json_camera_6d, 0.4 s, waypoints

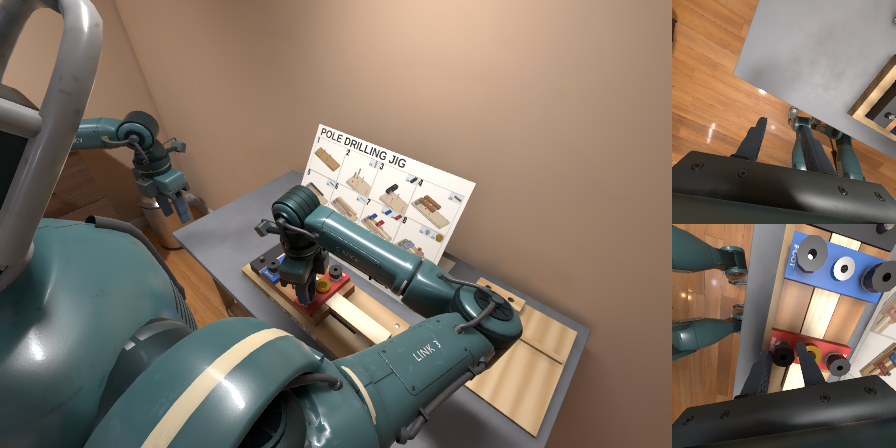R -57 132 646, 2 75 67, 28 -65 71, 35. L -379 -24 760, 2 75 66, 88 30 -37, 47. Base. Camera 618, -2 -75 -66
{"right": {"position": [-0.057, 0.132, 0.646], "rotation": [-0.960, -0.168, 0.224, 0.279, -0.645, 0.711], "gripper": 0.035}, "left": {"position": [-0.379, -0.024, 0.760], "rotation": [0.473, -0.584, 0.660, 0.881, 0.300, -0.366], "gripper": 0.047}, "base": [0.000, 0.000, 0.000]}

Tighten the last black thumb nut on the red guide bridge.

{"right": {"position": [-0.057, 0.132, 0.646], "rotation": [-0.912, 0.291, -0.289, -0.409, -0.602, 0.686], "gripper": 0.035}, "left": {"position": [-0.379, -0.024, 0.760], "rotation": [0.473, -0.584, 0.660, 0.881, 0.300, -0.366], "gripper": 0.047}, "base": [0.000, 0.000, 0.000]}
